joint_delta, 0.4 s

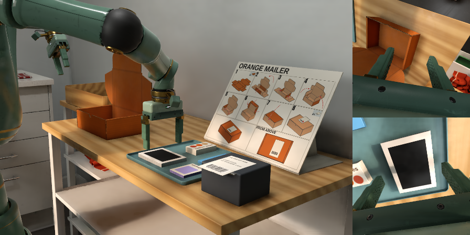R joints 76 55 -95 94 101 -83 -25, 464 -320 57, -1 0 -100, -100 -2 1, 103. L joints 76 77 -74 113 134 -83 58, 406 290 226, 2 -51 -86, -5 86 -51, 60. Torso joints 363. Base. Camera -161 -1230 375, 58 79 -22, 80 -59 0

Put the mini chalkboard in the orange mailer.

R448469500449451559470500 L500499500499500499500500 B500500500
